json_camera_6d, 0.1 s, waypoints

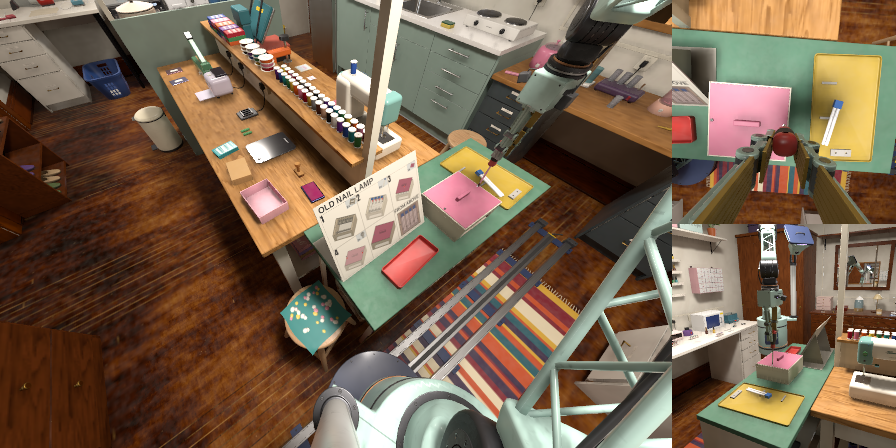R 567 -250 757, 0 55 83, 85 -43 29, 31. Base. Camera 1565, 0 -55 -83
{"arm": {"position": [0.567, -0.250, 0.757], "rotation": [-0.520, -0.713, 0.472, 0.854, -0.433, 0.287], "gripper": 0.031}, "base": [0.000, 0.000, 0.000]}

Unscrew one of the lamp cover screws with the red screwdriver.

{"arm": {"position": [0.566, -0.246, 0.757], "rotation": [-0.882, -0.392, 0.261, 0.471, -0.736, 0.486], "gripper": 0.000}, "base": [0.000, 0.000, 0.000]}
